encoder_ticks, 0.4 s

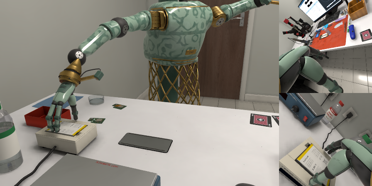R joints 94 56 -15 30 41 -26 -40, 382 -620 68, 5 -5 -100, 71 -70 7, 76, tips 12 -5 104, 18 83 105, 4 83 105. L joints 143 69 53 109 88 67 -142, 425 276 258, 0 0 -100, -100 0 0, 81, tips 13 10 103, 18 -89 104, 3 -89 105. Torso joints 640. Camera 997 -639 350, -87 36 -33, 40 92 -5
3120,2685,1882,2392,2518,1756,1594,76,12,-5,104,18,83,105,4,83,105,3676,2830,2652,3284,3055,2814,437,81,13,10,103,18,-89,104,3,-89,105,640

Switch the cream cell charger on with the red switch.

3166,2684,1860,2427,2507,1767,1587,76,12,-6,105,18,83,105,4,83,105,3676,2830,2652,3284,3055,2814,437,81,13,10,103,18,-89,104,3,-89,105,640
